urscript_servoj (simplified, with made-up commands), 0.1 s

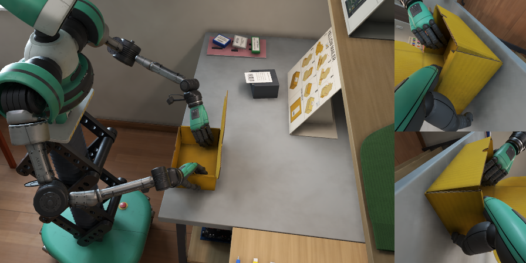R joints 16 35 -30 95 68 -45 -91, 506 -122 823, 61 6 -79, -5 100 4, 4, tips 17 40 123, 22 59 125, 4 59 125, -12 60 122, -27 60 109. L joints 23 36 -36 94 67 -50 -77, 500 116 821, 47 -3 -88, -1 100 -3, 44, tips 15 -19 124, 21 -79 125, 4 -76 125, -13 -76 121, -28 -78 109. Torso joints 321. Base. Camera 646 -1051 2000, -11 71 -70, 99 14 -1
right: servoj([0.2859, 0.6085, -0.5300, 1.6664, 1.1802, -0.7803, -1.5884])
right: rq_move(245)
right: set_thumb([0.017, 0.040, 0.123])
right: set_index([0.022, 0.059, 0.125])
right: set_middle([0.004, 0.059, 0.125])
right: set_ring([-0.012, 0.060, 0.122])
right: set_little([-0.027, 0.060, 0.109])
left: servoj([0.4038, 0.6322, -0.6350, 1.6377, 1.1692, -0.8695, -1.3506])
left: rq_move(139)
left: set_thumb([0.015, -0.019, 0.124])
left: set_index([0.021, -0.079, 0.125])
left: set_middle([0.004, -0.076, 0.125])
left: set_ring([-0.013, -0.076, 0.121])
left: set_little([-0.028, -0.078, 0.109])
set_torso([0.321])
set_base([0.000, 0.000, 0.0000])

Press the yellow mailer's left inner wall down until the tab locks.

right: servoj([0.2856, 0.6032, -0.5313, 1.6473, 1.1978, -0.7735, -1.6153])
right: rq_move(255)
right: set_thumb([0.018, 0.065, 0.111])
right: set_index([0.020, 0.046, 0.120])
right: set_middle([0.004, 0.050, 0.121])
right: set_ring([-0.012, 0.056, 0.121])
left: servoj([0.4060, 0.6299, -0.6353, 1.6318, 1.1707, -0.8702, -1.3533])
left: rq_move(154)
left: set_thumb([0.015, -0.023, 0.124])
left: set_index([0.021, -0.074, 0.125])
left: set_middle([0.004, -0.076, 0.126])
left: set_ring([-0.013, -0.071, 0.121])
left: set_little([-0.028, -0.073, 0.109])
set_base([0.000, 0.000, 0.0002])
